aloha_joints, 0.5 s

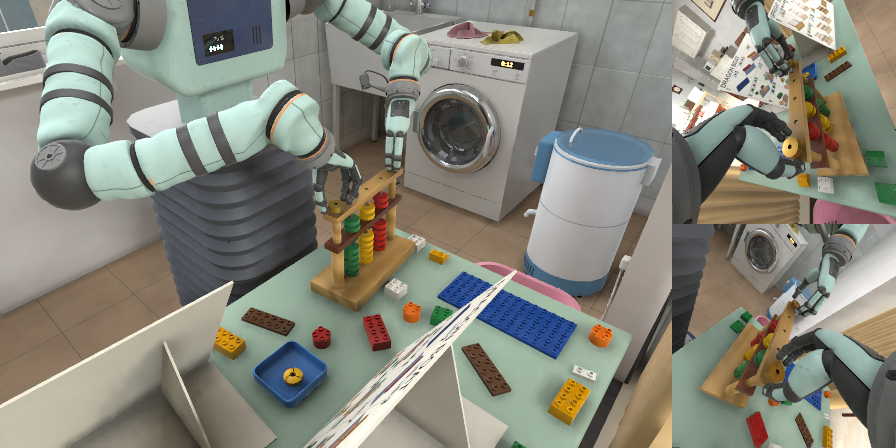R joints 46 43 -43 108 101 -84 -3, 417 -78 934, 0 -1 -100, 9 100 -1, 37, tips 13 14 105, 20 64 106, 5 64 105. L joints 35 49 -38 125 78 -84 35, 394 113 933, -1 1 -100, -59 81 2, 37, tips 13 -14 104, 20 -64 105, 6 -64 105. Torso joints 292. Base. Camera 864 -548 1320, -58 60 -55, 74 68 -3
[0.610, 0.850, -0.671, 2.185, 1.362, -1.463, 0.610, 0.46, 0.013, -0.014, 0.104, 0.020, -0.064, 0.105, 0.006, -0.064, 0.105, 0.796, 0.751, -0.742, 1.892, 1.766, -1.465, -0.054, 0.46, 0.013, 0.014, 0.105, 0.020, 0.064, 0.106, 0.005, 0.064, 0.105, 0.292, 0.000, 0.000, 0.000]

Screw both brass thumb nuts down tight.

[0.555, 0.519, -0.732, 2.283, 1.088, -2.407, 2.010, 0.47, 0.013, -0.014, 0.104, 0.020, -0.064, 0.105, 0.006, -0.064, 0.105, 1.055, 0.583, -0.893, 1.460, 2.439, -2.053, -0.829, 0.46, 0.013, 0.014, 0.105, 0.020, 0.064, 0.106, 0.005, 0.064, 0.105, 0.293, 0.000, 0.000, 0.000]
